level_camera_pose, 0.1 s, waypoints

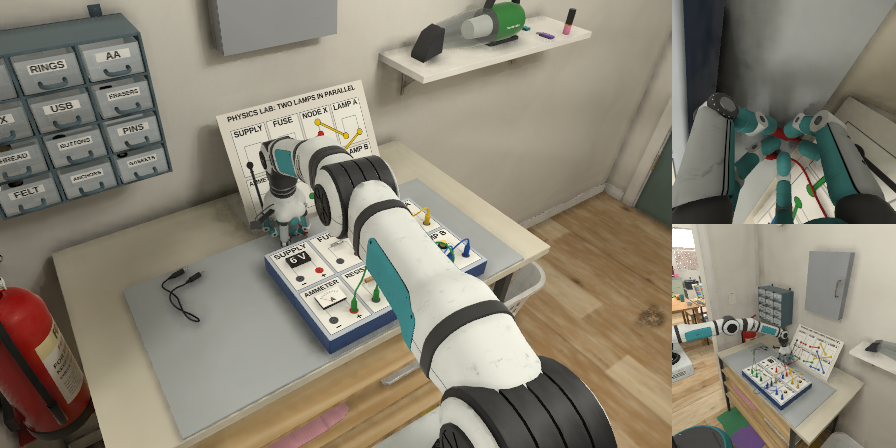R -112 792 936, 0 99 17, -2 -17 99, 36, tips 0 -26 133, 13 -4 140, 15 21 133, -15 21 132, -12 -3 139. Base. Camera 811, 1 63 77, 100 -1 0
R472698484500599517498483599036t500500500i500500500m500500500r500500500l500500500 B500500500

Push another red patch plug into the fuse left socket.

R472698484500599517498483599035t500500501i499500500r500501500l500499500
